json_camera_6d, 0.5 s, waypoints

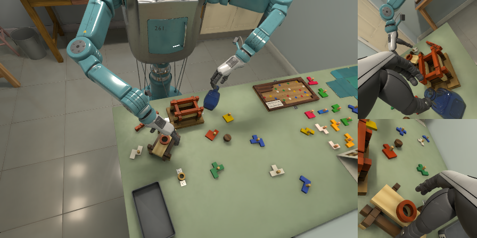R -62 73 732, -9 52 85, 91 39 -14, 96, tips 15 -10 124, 23 100 126, 7 104 126. L 181 -163 796, -15 56 82, 80 -43 43, 37, tips 15 -21 124, 24 -73 125, 6 -73 125. Base. Camera 761, 10 -52 -85
{"right": {"position": [-0.062, 0.073, 0.732], "rotation": [0.405, -0.758, 0.511, 0.910, 0.390, -0.142], "gripper": 0.096, "thumb": [0.015, -0.010, 0.124], "index": [0.023, 0.100, 0.126], "middle": [0.007, 0.104, 0.126]}, "left": {"position": [0.181, -0.163, 0.796], "rotation": [-0.588, -0.714, 0.380, 0.795, -0.426, 0.431], "gripper": 0.037, "thumb": [0.015, -0.021, 0.124], "index": [0.024, -0.073, 0.125], "middle": [0.006, -0.073, 0.125]}, "base": [0.000, 0.000, 0.000]}

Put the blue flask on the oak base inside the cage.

{"right": {"position": [-0.062, 0.073, 0.732], "rotation": [0.405, -0.758, 0.511, 0.910, 0.391, -0.142], "gripper": 0.096, "thumb": [0.016, -0.010, 0.123], "index": [0.024, 0.103, 0.125], "middle": [0.007, 0.103, 0.126]}, "left": {"position": [0.177, -0.148, 0.822], "rotation": [-0.581, -0.718, 0.382, 0.801, -0.420, 0.428], "gripper": 0.033, "thumb": [0.015, -0.024, 0.124], "index": [0.024, -0.070, 0.125], "middle": [0.006, -0.070, 0.125]}, "base": [0.000, 0.000, 0.000]}
